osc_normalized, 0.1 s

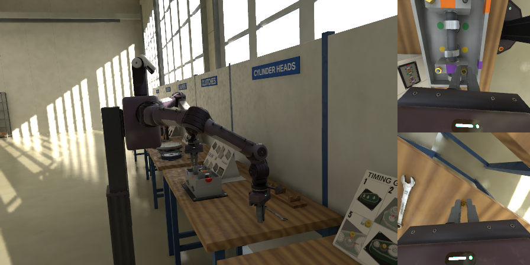R 466 -530 43, 0 0 -100, -79 -61 0, 12. L 351 99 154, 0 0 -100, -100 7 0, 12. Base. Camera -65 -1566 579, 26 96 -13, 96 -27 -6

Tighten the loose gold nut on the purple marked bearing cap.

[0.000, 0.000, 0.000, 0.000, 0.000, 0.000, 1.00, 0.000, 0.000, 0.000, 0.000, 0.001, -0.316, 1.00, 0.000, 0.000, 0.000]
